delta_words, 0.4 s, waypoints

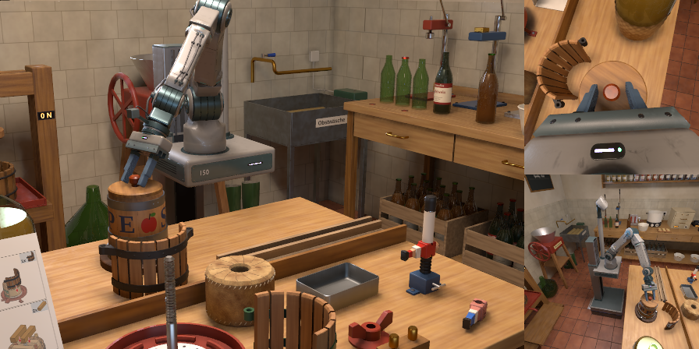R -320 463 1576, -35 81 -47, -80 0 60, 50. Base. Camera 681, 0 27 96, 100 0 0

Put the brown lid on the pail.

R right 5 up 30 away 16 tipaway 1 open 8
